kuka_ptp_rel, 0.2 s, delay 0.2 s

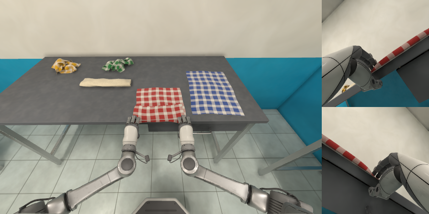R joints 10 32 -61 101 -79 -63 107, 542 -109 792, 85 0 -53, 53 0 85, 35, tips 14 24 134, 25 75 136, 7 76 136, -11 74 131. L joints 5 32 -55 102 -82 -57 107, 540 131 792, 85 0 -53, -53 0 -85, 35, tips 14 -25 134, 25 -76 136, 7 -77 136, -11 -74 132. Torso joints 690. Base. Head 0 48. Camera 132 0 1387, 67 0 -74, 0 -100 0

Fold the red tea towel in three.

R: PTP_REL {A1 -0.03, A2 0.02, A3 -0.21, A4 -0.58, A5 -1.68, A6 -0.54, A7 1.28}
R: GRIP(20.9)
R: SET_thumb({thumb_x 1.3, thumb_y 5.6, thumb_z -0.2})
R: SET_index({index_x 0.1, index_y -2.4, index_z 0.1})
R: SET_middle({middle_x 0.0, middle_y -1.4, middle_z 0.1})
R: SET_ring({ring_x 0.0, ring_y -1.8, ring_z 0.0})
L: PTP_REL {A1 0.15, A2 0.04, A3 -0.23, A4 -0.99, A5 -2.34, A6 -0.77, A7 2.06}
L: GRIP(21.0)
L: SET_thumb({thumb_x 0.2, thumb_y -2.2, thumb_z -0.8})
L: SET_index({index_x -0.4, index_y 2.7, index_z -0.8})
L: SET_middle({middle_x -0.4, middle_y -0.4, middle_z -0.7})
L: SET_ring({ring_x 0.0, ring_y 4.4, ring_z 0.0})
